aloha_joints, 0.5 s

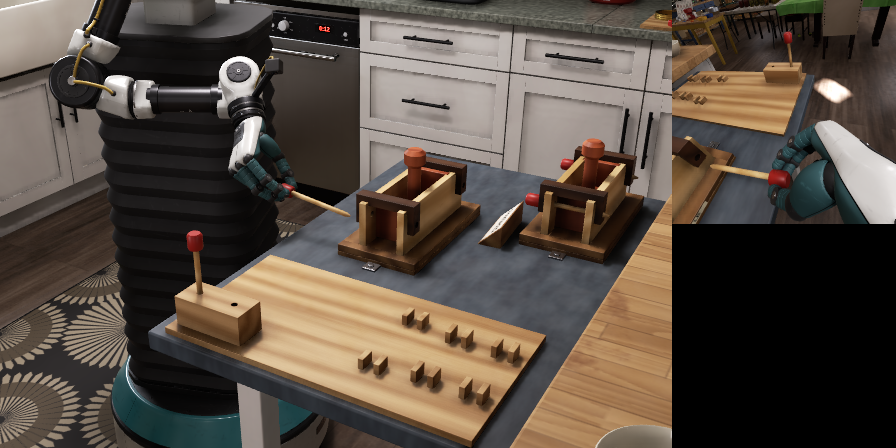R joints -28 23 120 -28 -77 143, 324 -431 77, 67 -12 -73, -31 -94 -13, 14, tips 15 28 124, 23 58 125, 6 58 125, -10 43 56, -22 41 51. Torso joints 457. Base. Camera 694 -1682 638, -20 88 -43, 98 21 -1
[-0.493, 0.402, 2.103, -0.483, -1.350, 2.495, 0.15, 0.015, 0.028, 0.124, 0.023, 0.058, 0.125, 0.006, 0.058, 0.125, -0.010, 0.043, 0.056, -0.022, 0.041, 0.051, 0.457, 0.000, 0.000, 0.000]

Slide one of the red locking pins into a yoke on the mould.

[-0.496, 0.372, 2.079, -0.508, -1.299, 2.560, 0.00, 0.016, 0.038, 0.122, 0.022, 0.052, 0.123, 0.006, 0.053, 0.123, -0.010, 0.043, 0.056, -0.021, 0.041, 0.051, 0.457, 0.000, 0.000, 0.000]
